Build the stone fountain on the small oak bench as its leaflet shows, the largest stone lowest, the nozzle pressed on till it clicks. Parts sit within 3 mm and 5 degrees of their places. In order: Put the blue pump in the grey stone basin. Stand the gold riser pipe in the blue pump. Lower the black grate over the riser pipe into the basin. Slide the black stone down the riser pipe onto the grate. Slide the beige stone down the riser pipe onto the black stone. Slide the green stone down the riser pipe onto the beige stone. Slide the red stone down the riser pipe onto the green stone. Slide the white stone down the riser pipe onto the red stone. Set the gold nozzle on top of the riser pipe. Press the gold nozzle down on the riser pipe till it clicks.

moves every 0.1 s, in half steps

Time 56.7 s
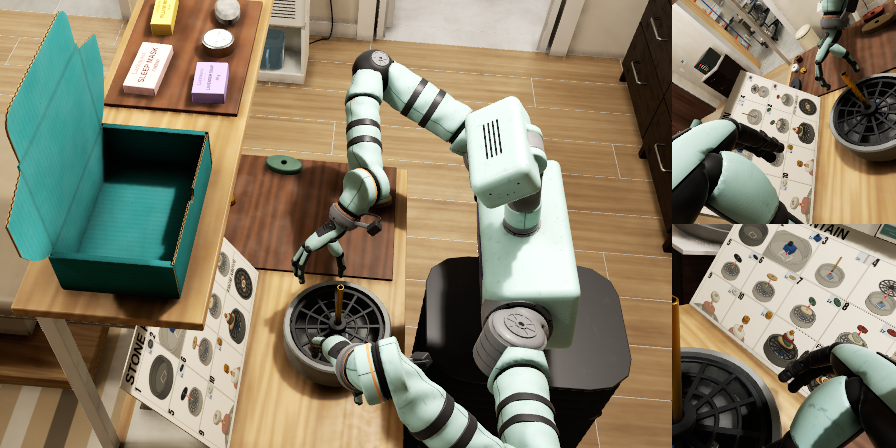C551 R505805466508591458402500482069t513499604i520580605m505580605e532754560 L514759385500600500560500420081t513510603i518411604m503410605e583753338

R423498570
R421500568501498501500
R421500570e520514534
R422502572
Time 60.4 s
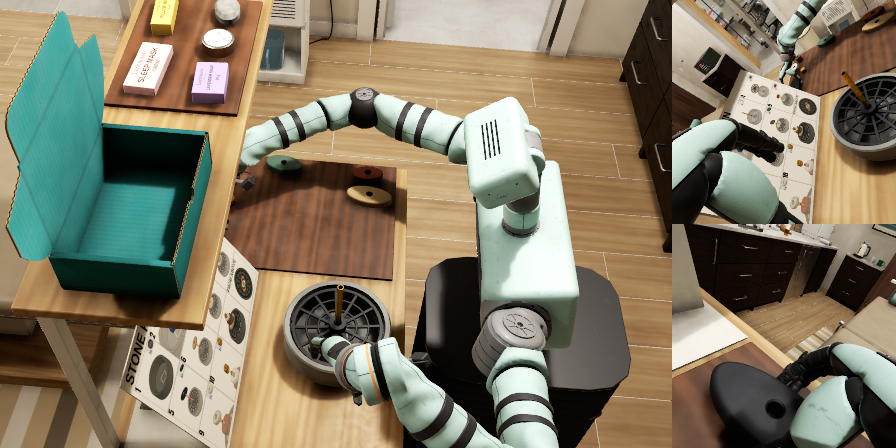C551 R443831512508591460402500479057t513504604i520573605m505575605e530783563 L514759385500600500560500420081t513510603i518411604m503410605e583753338

Rt500501500i500499500m500495500
Rm500495500
Rm500495500
Rm500495500
Rt500505500i500498500m500499500
Rt500511500i500495500m500497499
Rt500518499i500492500m500494499
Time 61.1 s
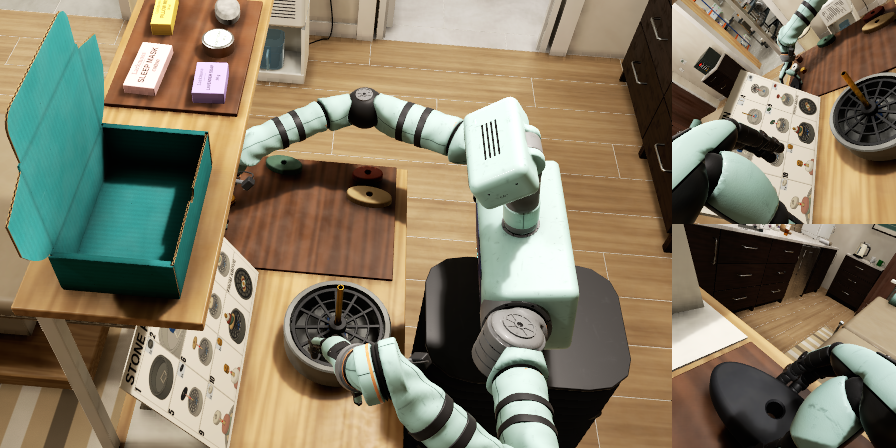C551 R443831512508591460402500479054t513505604i520572605m505571605e530783563 L514759385500600500560500420081t513510603i518411604m503410605e583753338

Rt501519499i499491500m500492499
R503486503i499490500m500491499
R503468506
R507440507
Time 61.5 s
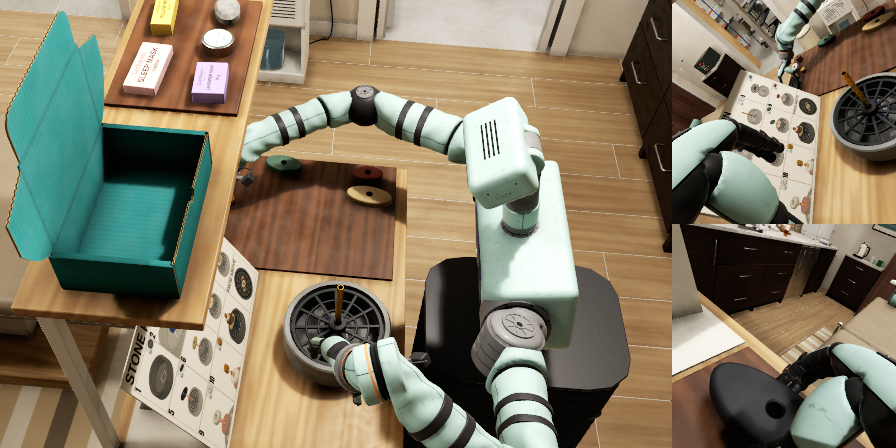C551 R443827512508591460402500479053t513506604i520572605m505571605e530782564 L514759385500600500560500420081t513510603i518411604m503410605e583753338

R516412510t501518498
R535404507
R562414503
R585432498e544448550
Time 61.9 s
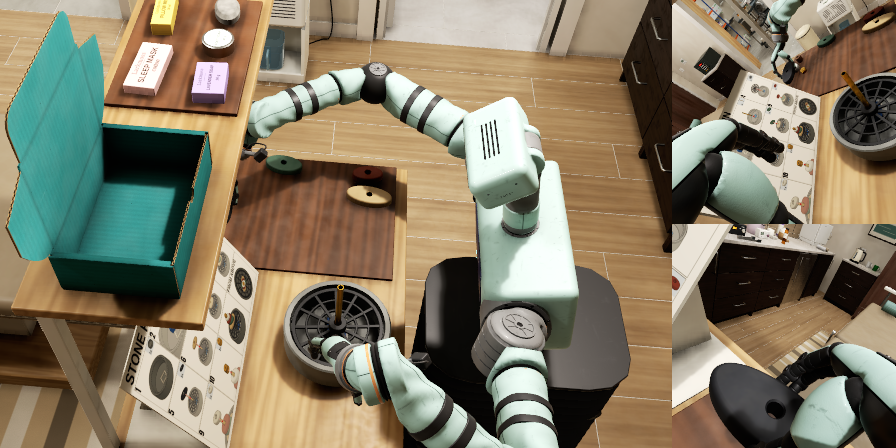C551 R453809513508591460402499480053t512506604i520572606m505571605e536772571 L514759385500600500560500420081t513510603i518411604m503410605e583753338

R599452489e554452551
R606466485
R609470485
R609472485500498497500
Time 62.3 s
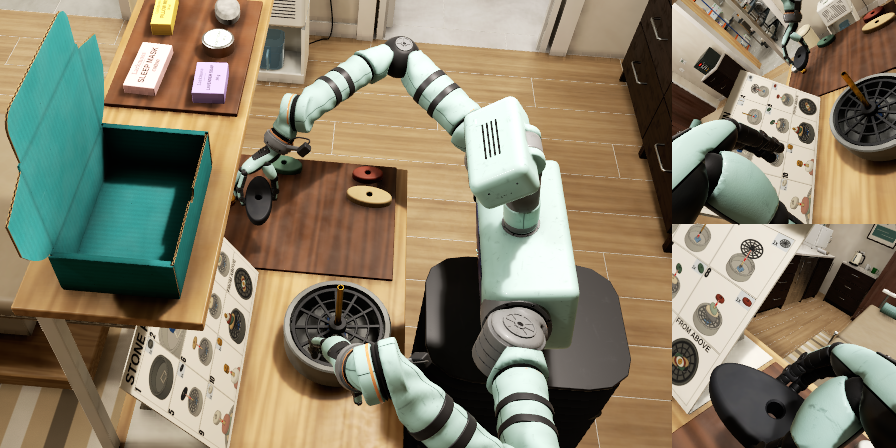C551 R476802510507591460402499480053t512506604i520572606m505571605e548762583 L514759385500600500560500420081t513510603i518411604m503410605e583753338

R609470482
R608470478
R605466472
R598460462
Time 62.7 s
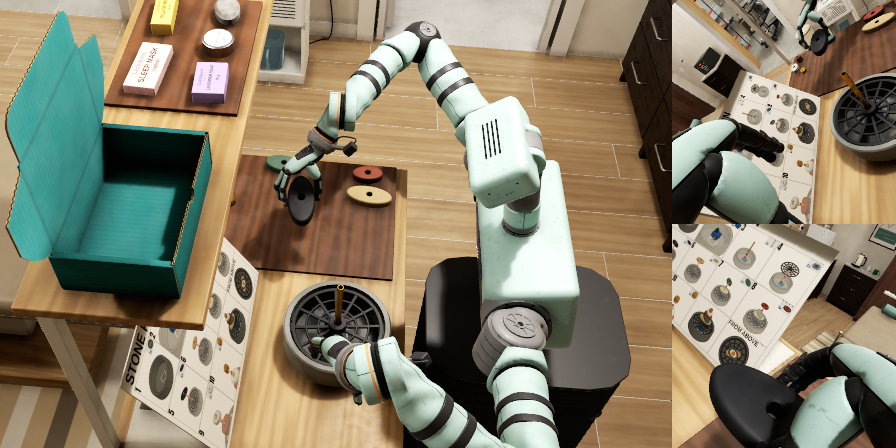C551 R498796505508591460402499480053t512506604i520572606m505571605e560756589 L514759385500600500560500420081t513510603i518411604m503410605e583753338

R589454451t503518498
R574450438e494462483
R557444424
R537444412
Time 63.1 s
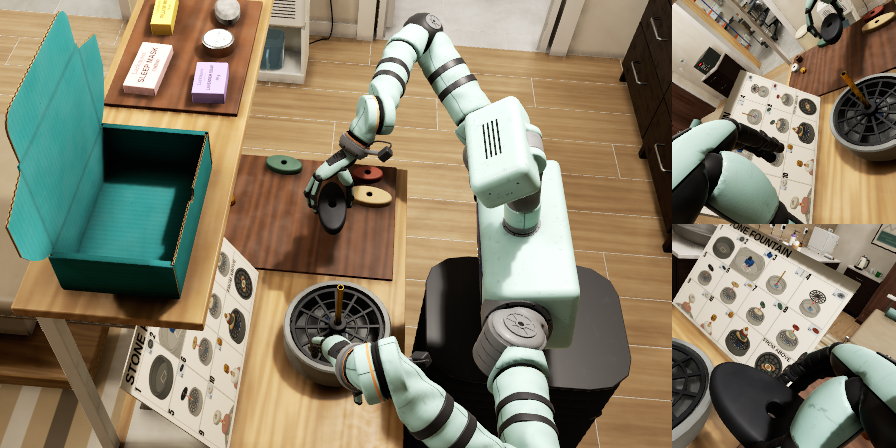C551 R512785491508591460402500479053t513506604i520572606m505571605e559748585 L514759385500600500560500420081t513510603i518411604m503410605e583753338

R520448404500496500500
R510458400
R507472397
R509486393
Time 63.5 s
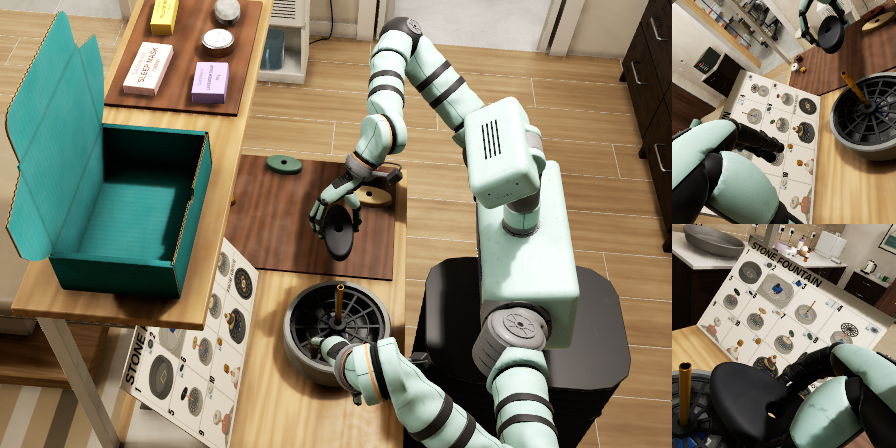C551 R515778468509592461403500478053t514506604i520572606m505571605e546739568 L514759385500600500560500420081t513510603i518411604m503410605e583753338

R509494393
R507496405
R507498425
R504504448
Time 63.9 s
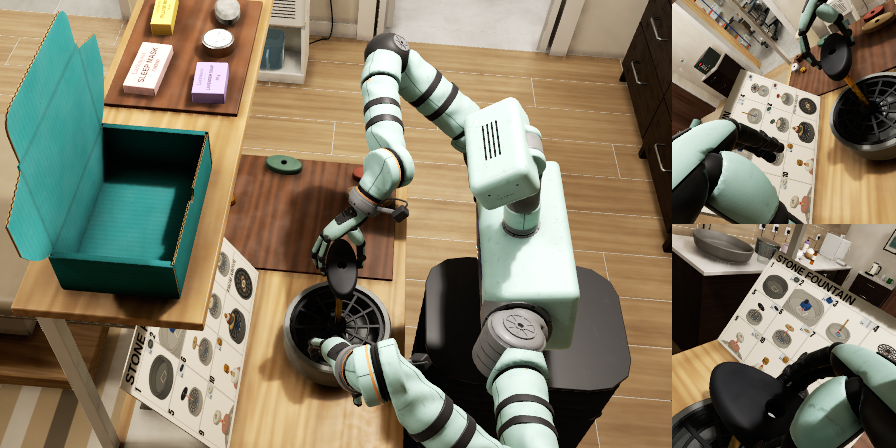C551 R516779449509592461403500478053t514506604i520572606m505571605e538734548 L514759384500600500560500420081t513510603i518411604m503410605e583753338

R503514469497500500500
R503514486
R501506496
hold
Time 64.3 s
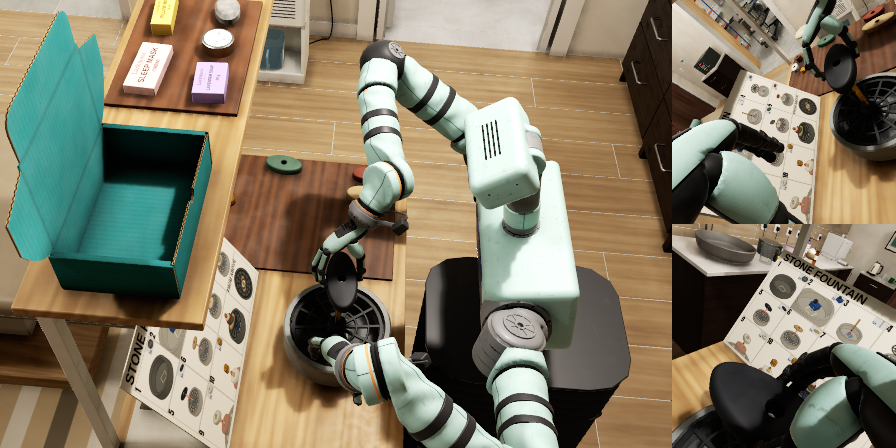C551 R516782445509591460403500478053t514506604i520572606m505571605e535735542 L514759385500600500560500420081t513510603i518411604m503410605e583753338

hold
Rt500518498
hold
hold
R504494504
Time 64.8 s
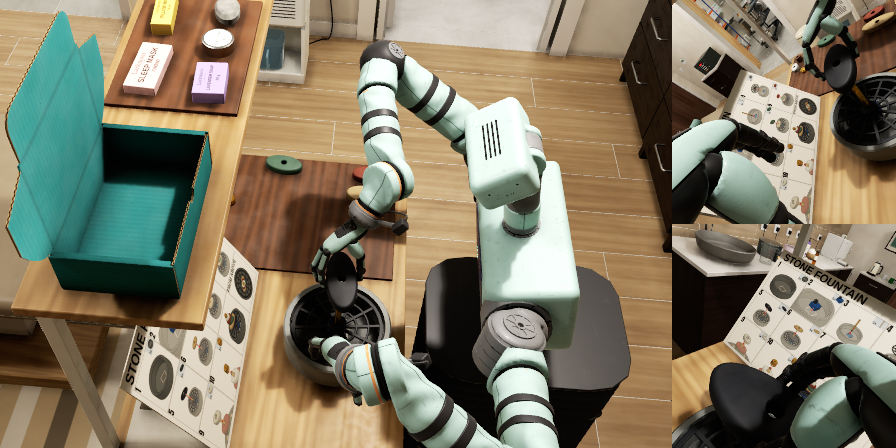C551 R516782445509591460403500478053t512506604i520572606m505571606e535735543 L514759385500600500560500420081t513510603i518411604m503410605e583753338

hold
hold
R503496503
hold
R503498503
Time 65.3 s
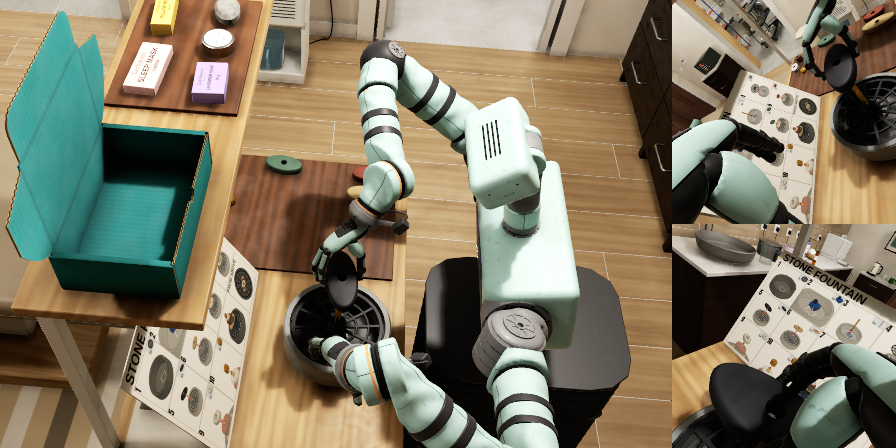C551 R516782445509591460403500478053t512506604i520572606m505571606e535735543 L514759385500600500560500420081t513510603i518411604m503410605e583753338

R503504503500502500500t502518499
R503510503499504501500
R501514501499504501500
R503516503
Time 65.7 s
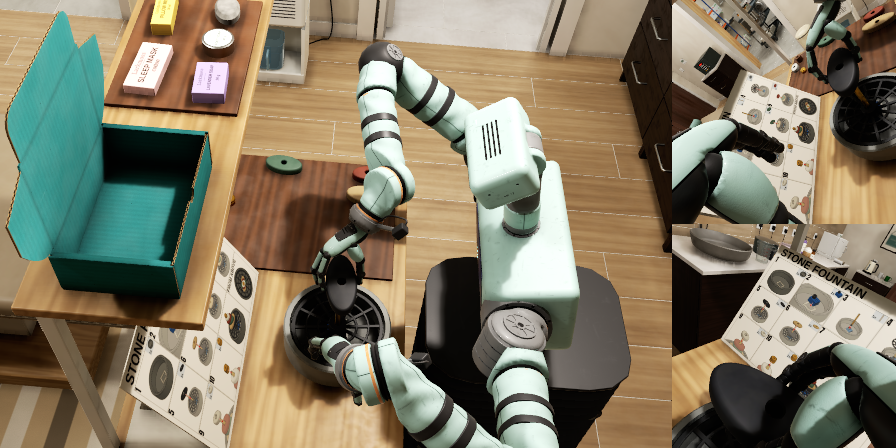C551 R516785445508591460402500480053t513506604i520572606m505571606e535736542 L514759385500600500560500420081t513510603i518411604m503410605e583753338

R503520503
R503530503
R503548503
R503564503
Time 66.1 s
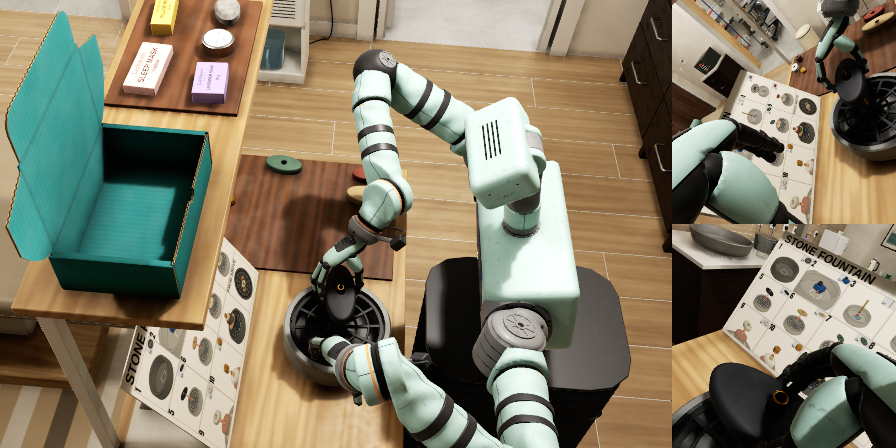C551 R516795445508591460402500480053t513506604i520572606m505571606e532740541 L514759385500600500560500420081t513510603i518411604m503410605e583753338

R501572501
R503574503e476546487
R503562503e480540491
R504548501e486534491
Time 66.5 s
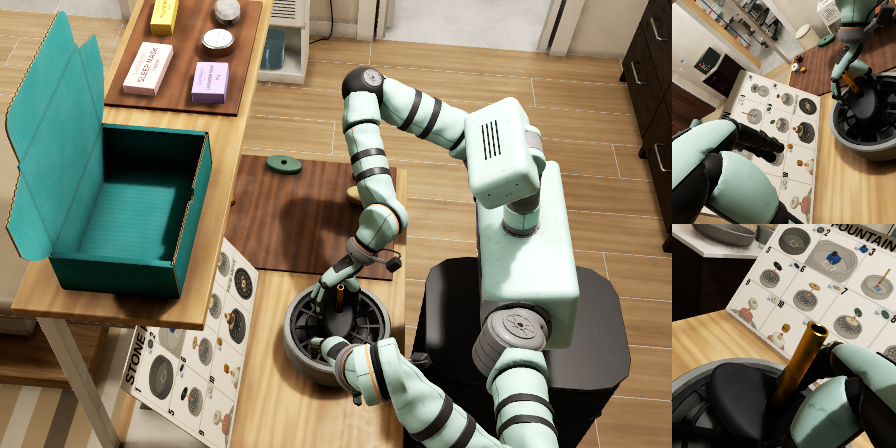C551 R516810445508591460402500480053t513506605i520572606m505571606e527749539 L514760385500600500560500420081t513510603i518411604m503410605e583753338

R503532503
R503518503
R503506503t503518498
hold
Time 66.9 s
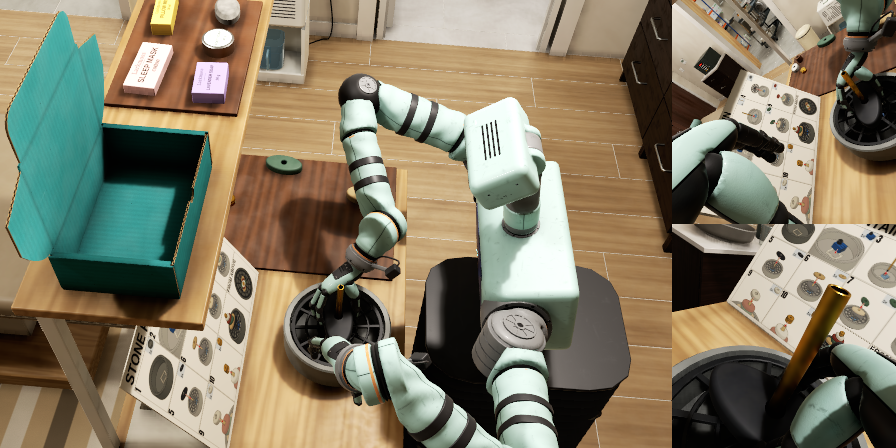C551 R516815445508591460402500480053t513506604i520572606m505571606e525753538 L514759385500600500560500420081t513510603i518411604m503410605e583753338

hold
R501498501t501509500i500495500m500496499
Rt499500500i500499500m500500501
R504496501t499499500i500501500m500501500
Rt499499500i500502500m500502500
Rt500498500i500502500m500502499
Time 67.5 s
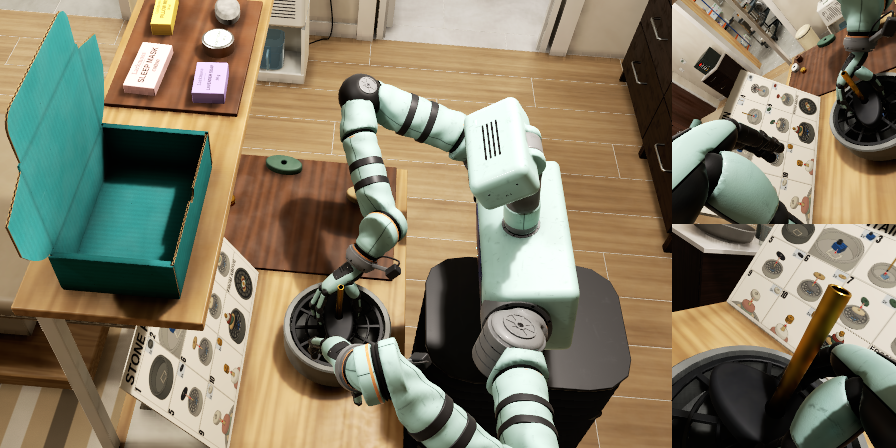C551 R516815445508591460402500480057t513503604i520574606m505573606e525753538 L514759385500600500560500420081t513510603i518411604m503410605e583753338

Rt500498500i500503500m500503500
Rt500492500i500508500m500509500
Rt500494500i500507500
hold
hold
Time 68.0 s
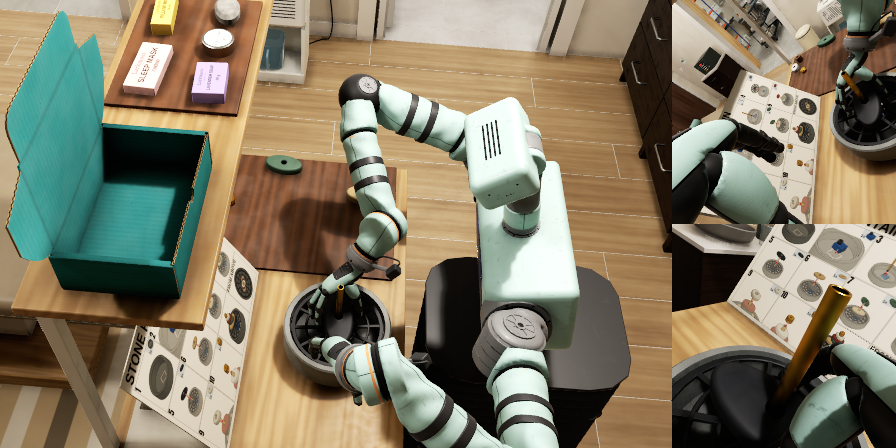C551 R516815445508591460402500480071t513497604i520581606m505581606e525753538 L514759385500600500560500420081t513510603i518411604m503410605e583753338

R501486504
R500466508
R498452527
R493444555
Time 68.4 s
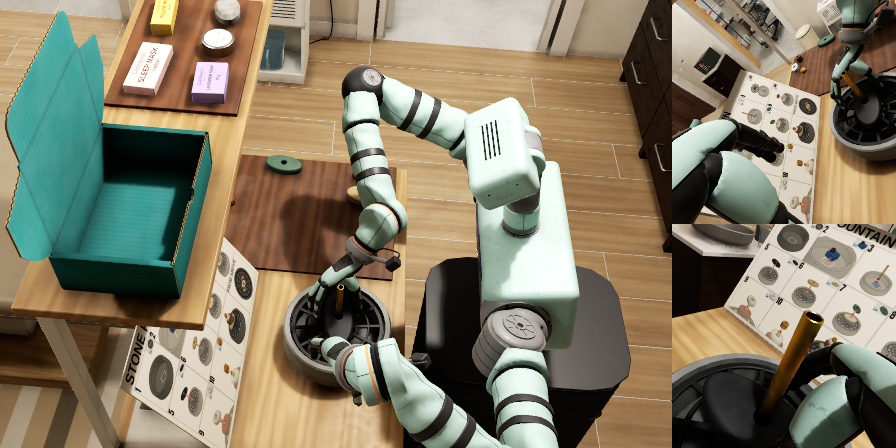C551 R516809448508591460402499480072t513497604i520581606m505582606e528749542 L514759384500600500560500420081t513510603i518411604m503410605e583753338

R491450582499494499500t500505500i500496500m500496500
R491464599500484500500
R495480606501472499500t500505500m500496500
R498492603501466499500i500500499m500499500
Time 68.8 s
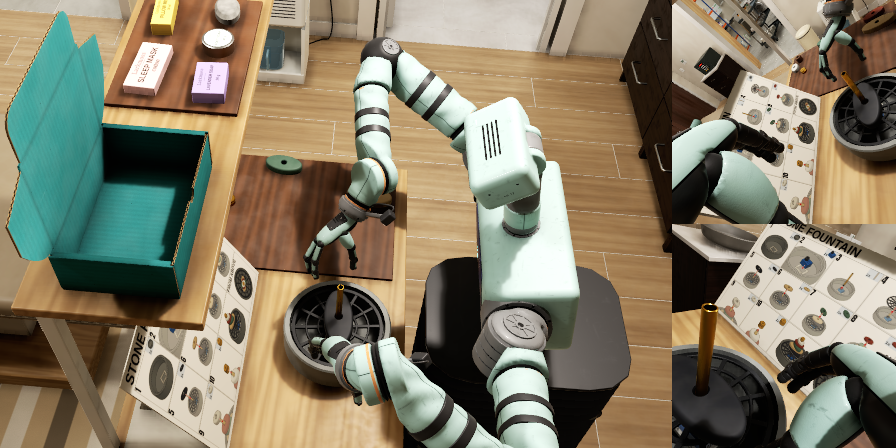C551 R513801468513591461405500469064t513501604i520578606m505578606e538748565 L514759385500600500560500420081t513510603i518411604m503410605e583753338

R502498599500462500500t500508500i500497500m500496499
R507500598500462500500t500502500i499500500m500499500
R509504598501462499500t500499500i500499500m500499500
R511506596501462499500
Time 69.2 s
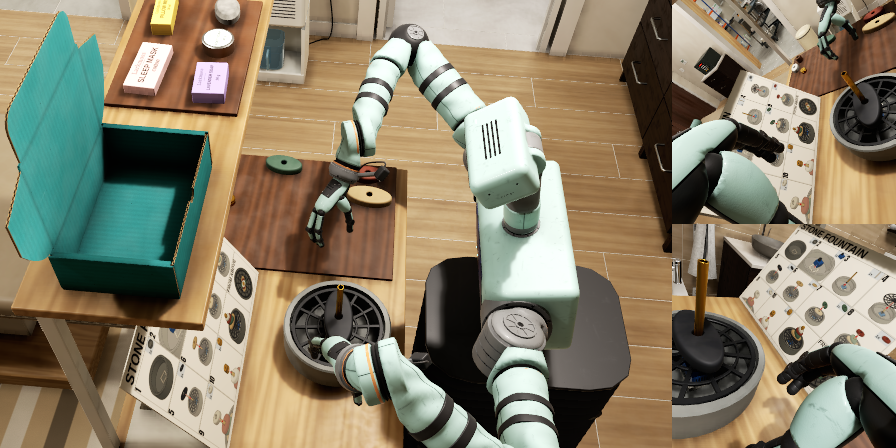C551 R514802489523591466417500444059t513505605i520577605m505576605e554755585 L514759385500600500560500420081t513510603i518411604m503410605e583753338

R514508593500462500500
R519512593500460500500
R524516592501460499500
R529520589501460499500
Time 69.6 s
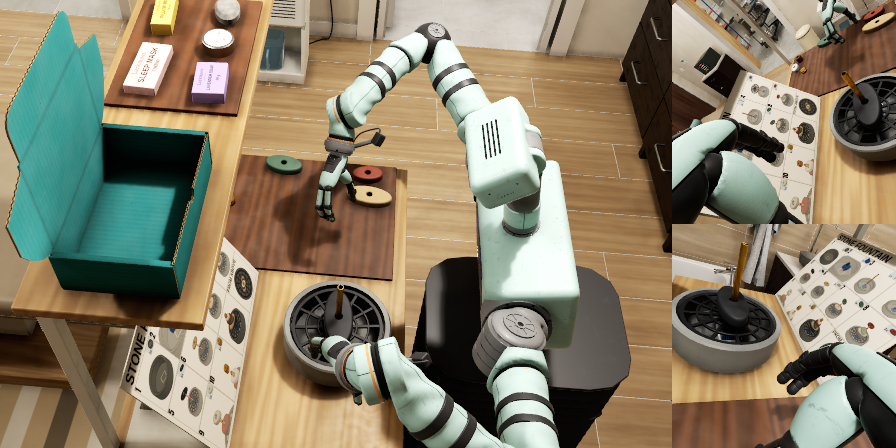C551 R518804510531591474436499423061t513502605i520576605m505576605e567760594 L514759385500600500560500420081t513510603i518411604m503410605e583753338

R535524584501460499500
R541528581501462499500
R538528572501466499500
R527524558501472499500
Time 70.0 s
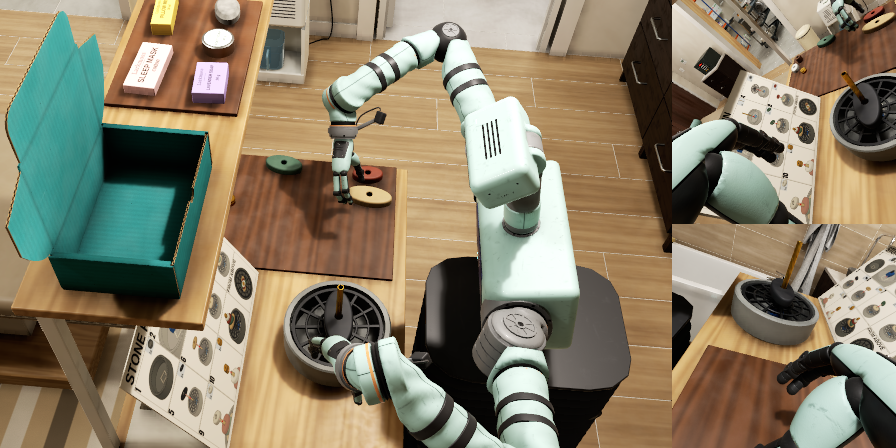C551 R525810527536592483460499408061t513502605i520576605m505576605e577762597 L514759385500600500560500420081t513510603i518411604m503410605e583753338

R518522547501476499500e504526507
R517522542501478499500e504558513
R515522544501480499500e503578511 Le497502500
R513520544501482499500e504584510
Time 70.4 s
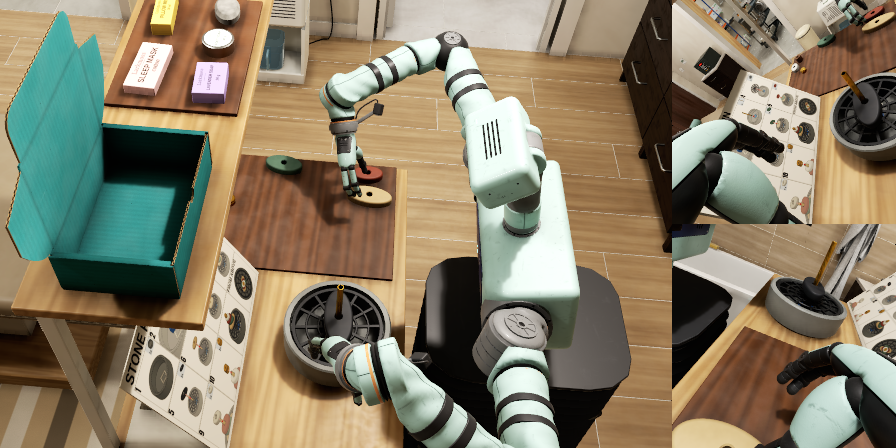C551 R529815537539592490476500403061t513502605i520576605m505576605e579772600 L514759385500600500560500420081t513510603i518411604m503410605e583753338

R508514531501488499500e499566504
R506506514
hold
R503498497500498500500
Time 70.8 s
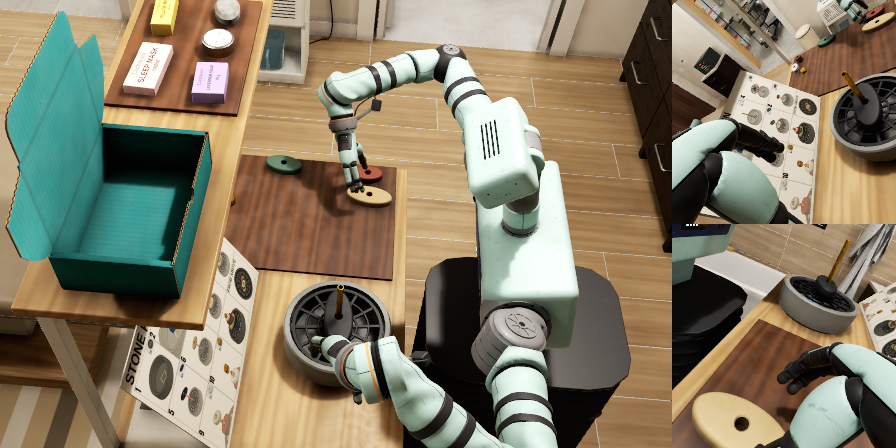C551 R529818542540591492481500402061t513502605i520576605m505576605e579780600 L514759385500600500560500420081t513510603i518411604m503410605e582753338

hold
hold
R507506501
R516518499
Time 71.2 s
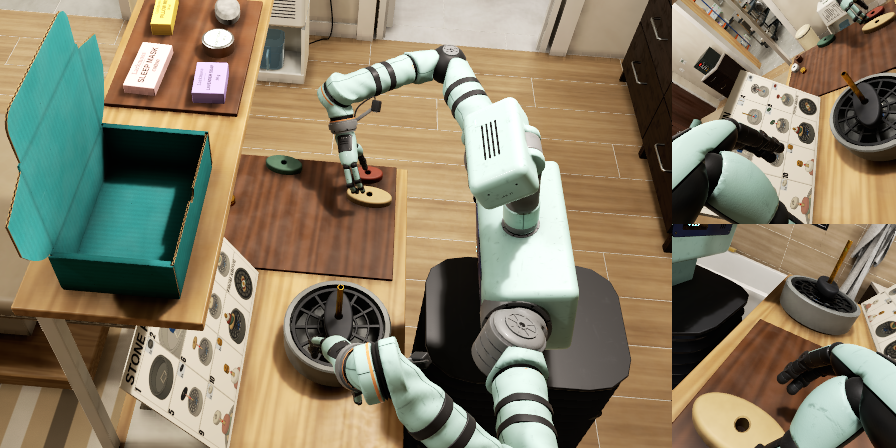C551 R530818542540591492481500402061t513502605i520576605m505576605e579780600 L514759385500600500560500420081t513510603i518411604m503410605e582753338

R521528496
R523536494
R518536496
R513530499
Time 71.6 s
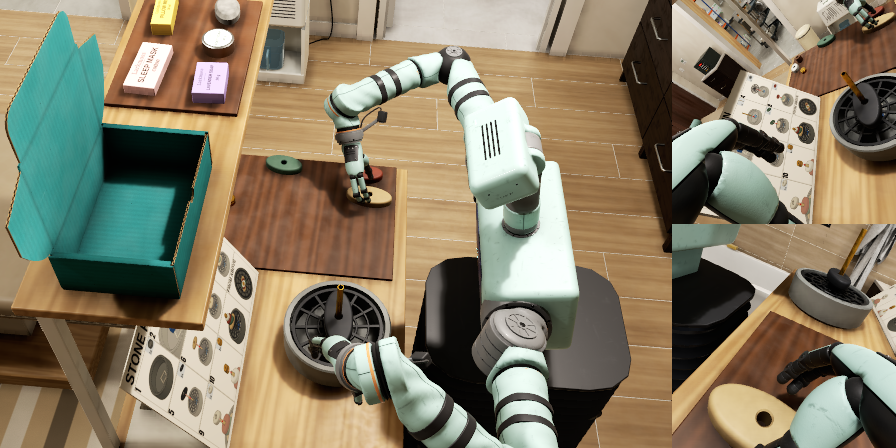C551 R534826541540591492481500402061t513502605i520576605m505576605e582782601 L514759385500600500560500420081t513510603i518411604m503410605e582753338

R506524500
R503522500
R503514500
hold
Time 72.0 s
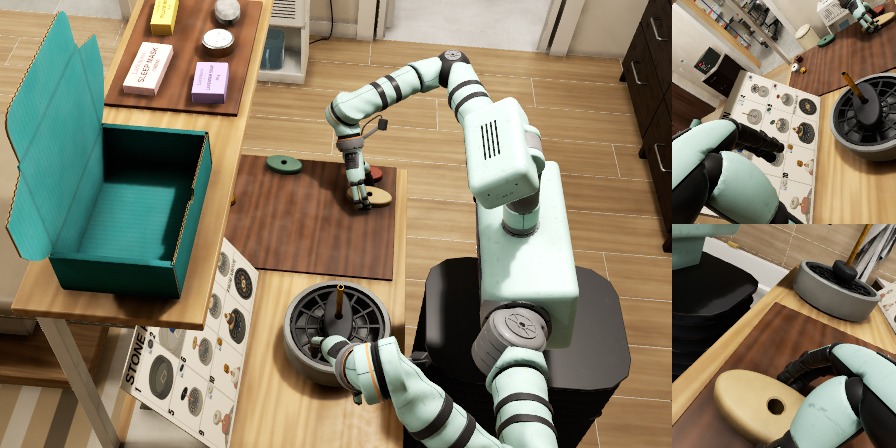C551 R534831541540591492481500402061t513502605i520576605m505576605e583785601 L514759385500600500560500420081t513510603i518411604m503410605e582753338

R501498499
Rt500504500i500495500m500496500
Rt500505500i500494500m500495500
hold
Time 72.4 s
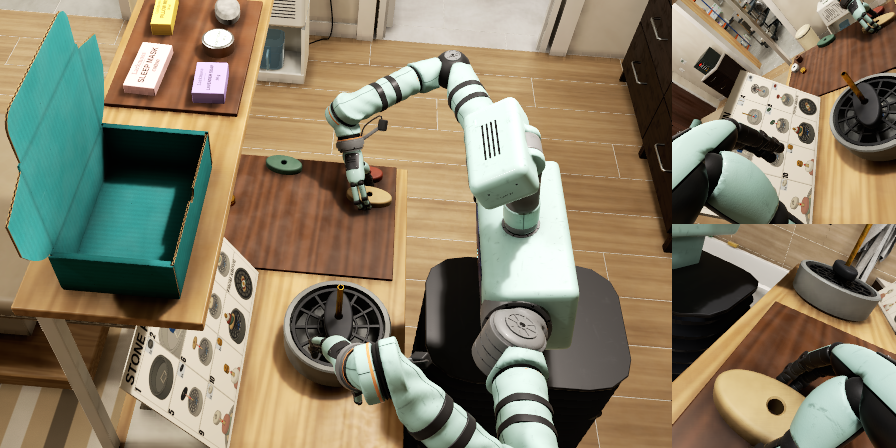C551 R534831540540591492481500402056t513505605i520573605m505574605e583785601 L514759385500600500560500420081t513510603i518411604m503410605e582753338

Rt500505500i500494500m500495500
Rt500504500i500499500m500495500
Rt500504500m500495500
Rt500504500i500498500m500498500
Rt500510499i499494500m500496499
Rt501517498i499490499m500492498
hold
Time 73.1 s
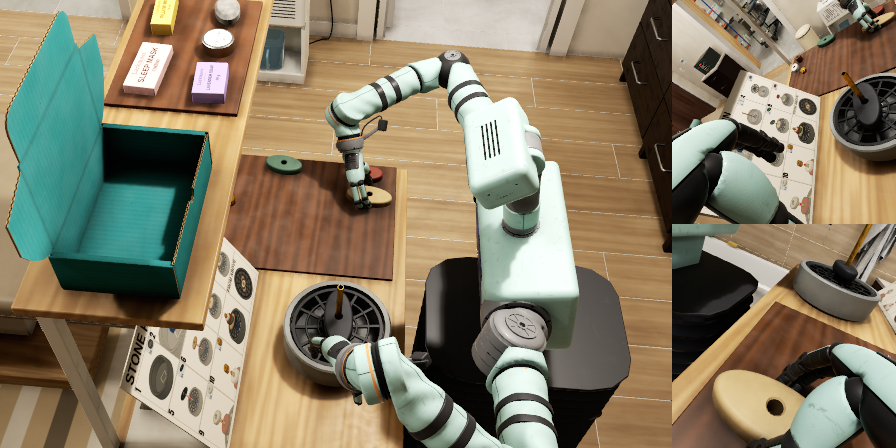C551 R534831540540591492481500402048t513509604i520570605m505570605e583785601 L514759385500600500560500420081t513510603i518411604m503410605e582753338

R501492501t501517498i499489499m500491498
R501472501
R501448499
R501418490500502500500
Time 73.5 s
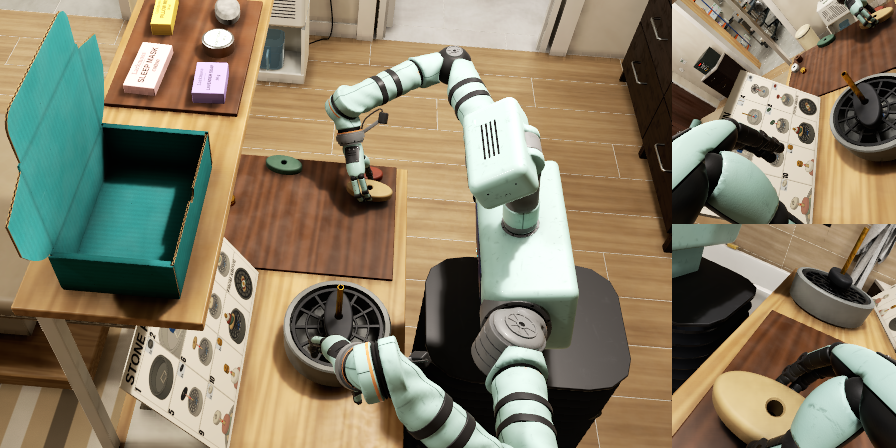C551 R534824540540591492481500402048t512509604i520570605m505570605e583782601 L514759385500600500560500420081t513510603i518411604m503410605e582753338

R499402479500506500500e493484499
R495404458500512500500e479500496
R490416436499518499500
R485432419499522499500
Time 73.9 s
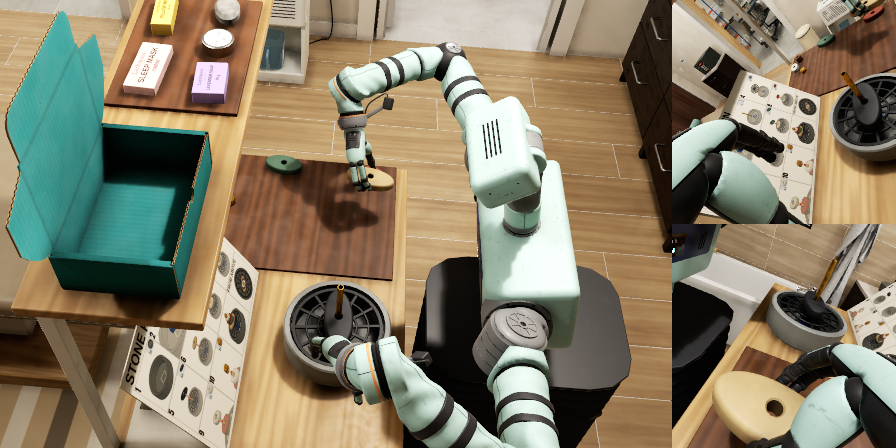C551 R532804529539591489471501404048t512509604i520570605m505570605e579778600 L514759385500600500560500420081t513510603i518411604m503410605e583753338

R482444408499526499500
R482448402497528500500
R482448402499528501500
R483448404499528501500
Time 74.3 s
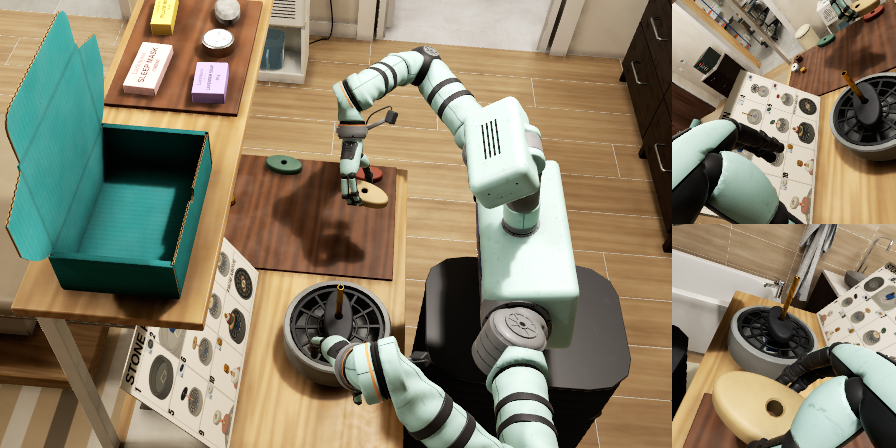C551 R528794508536591482452501412048t512509604i520570605m505570605e564778595 L514759385500600500560500420081t513510603i518411604m503410605e583753338

R483448404497530503500
R483448404497530503500
R483448401497528500500
R483452401497528500500
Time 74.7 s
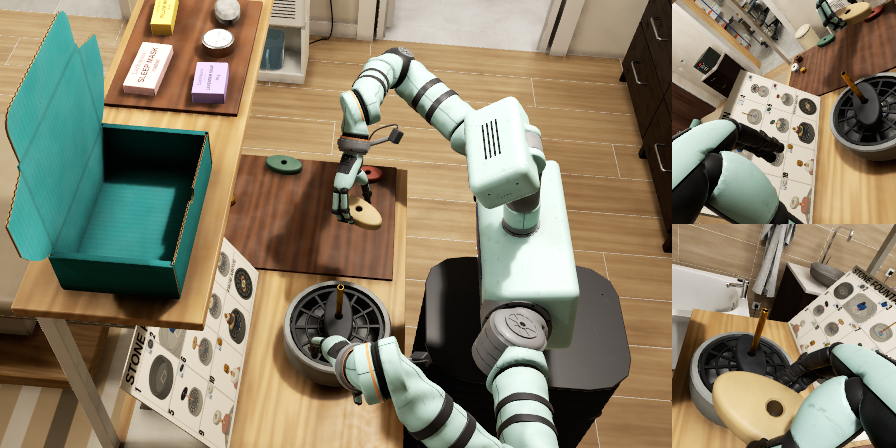C551 R524783486532591474435501424048t512509604i520570605m505570605e547771584 L514759385500600500560500420081t513510603i518411604m503410605e583753338

R482460400497528503500
R482470397497528503500
R481480395499530501500t503518498i500491500
R481490395499530501500
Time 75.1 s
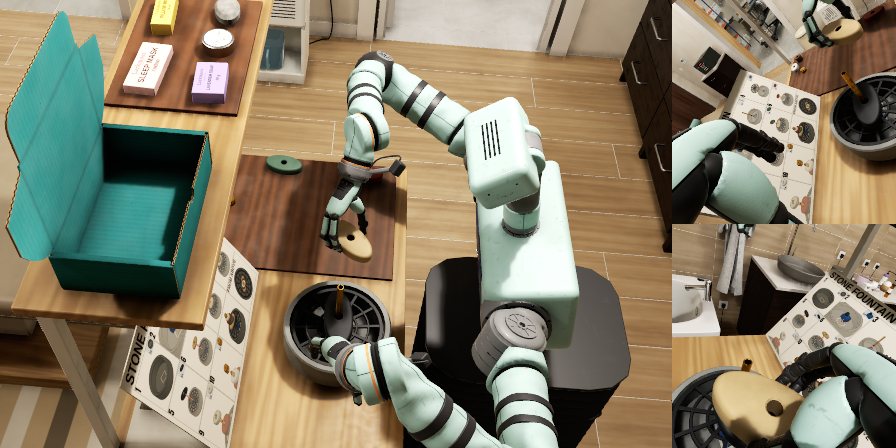C551 R519778463525591468420501440048t513509605i520570605m505570605e534760566 L514759385500600500560500420081t513510603i518411604m503410605e583753338

R483498404497526503500e458474409
R488500422497520503500e469484424
R490504445499516501500e479492442
R493512465499512501500e486500460
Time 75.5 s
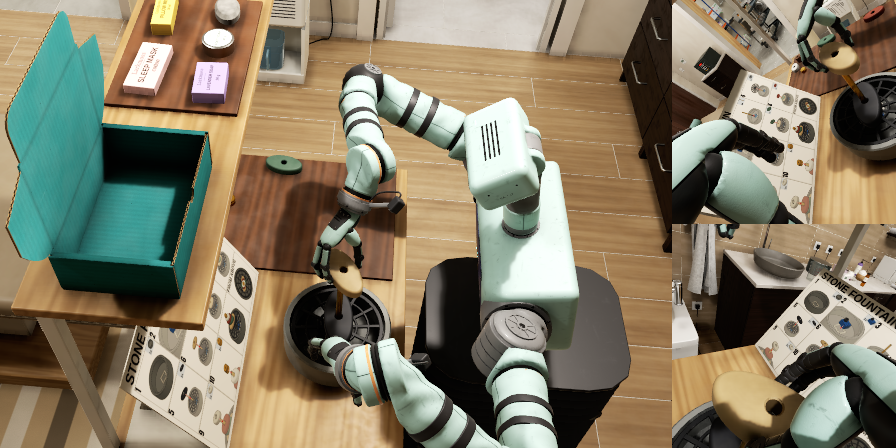C551 R517779447521591465413501451048t514509605i520570606m505570605e528755549 L514759384500600500560500420081t513510603i518411604m503410605e583753338

R497518480e492504477
Re494506489
R501500499
R501496501
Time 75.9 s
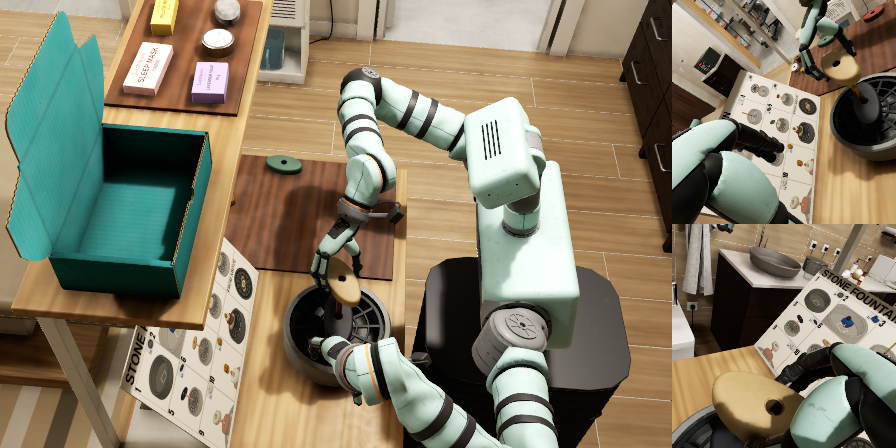C551 R516782445520591464412500453048t514509605i520570606m505570605e526755546 L514759385500600500560500420081t513510603i518411604m503410605e583753338

hold
R503500503
R501508504497500497500
R500514506494500494500
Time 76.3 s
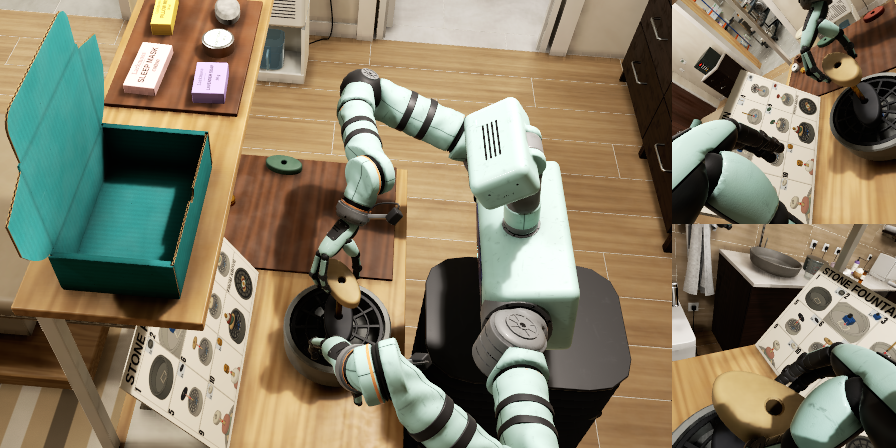C551 R516783445521590463412501453048t514509605i520570606m505570605e526756546 L514759384500600500560500420081t513510603i518411604m503410605e583753338

R500516506
R501520504
R503528503
R504540501t500517498i499490499
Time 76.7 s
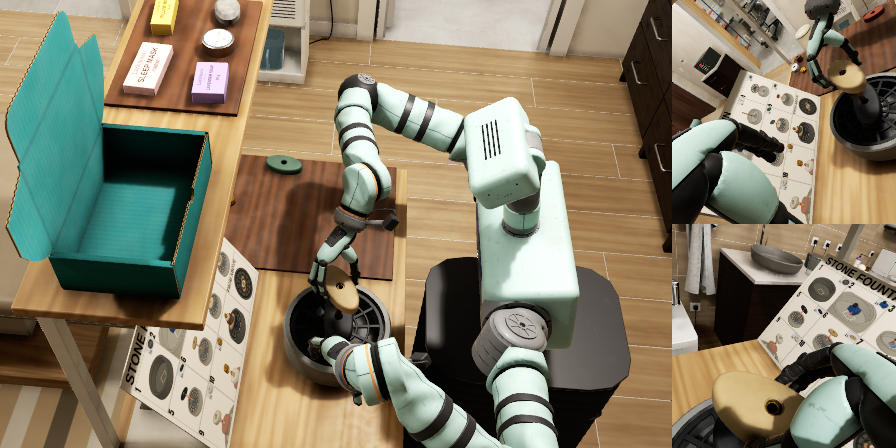C551 R516790446522590462412501453048t514509605i520570606m505570605e525761548 L514759385500600500560500420081t513510603i518411604m503410605e583753338

R504560501
R503572503
R503568503
R503556503
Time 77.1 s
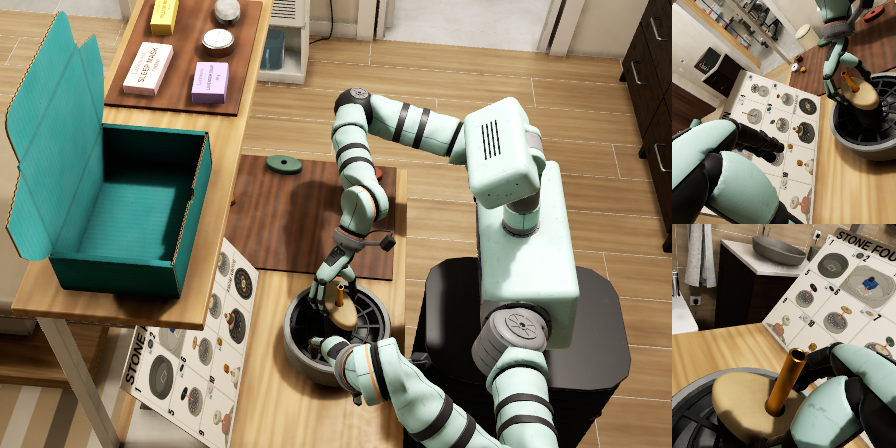C551 R516805446522590462412501453048t513509605i520570605m505570605e524771548 L514759385500600500560500420081t513510603i518411604m503410605e583753338

R503536503
R503520503
hold
hold
Rt502518498i499491499m499492500
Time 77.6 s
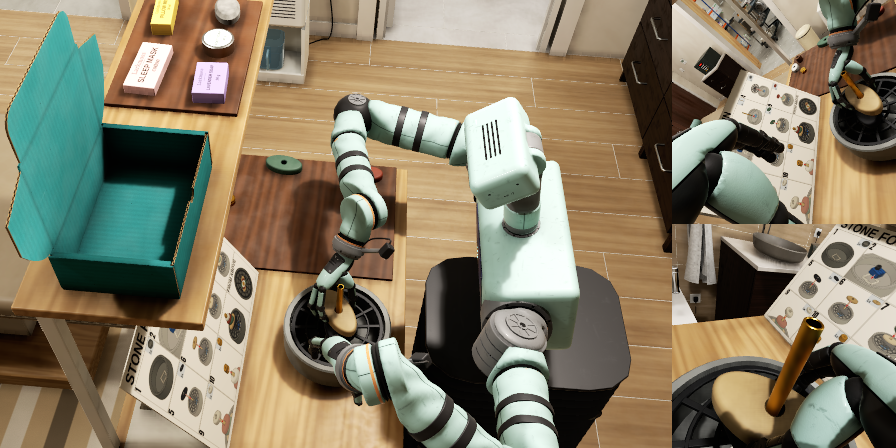C551 R516809446522590462412501453048t513509605i520570605m505570605e524775548 L514759385500600500560500420081t513510603i518411604m503410605e583753338

hold
R503498500t502512499i499494500m500495500
Rt500503500i500498500m500499499
Rt500499500i500501500m501501499
Rt500499500i500501500m500501499
Rt500498500i500502500m500502500
R503498503t500498500i500503500m500503500
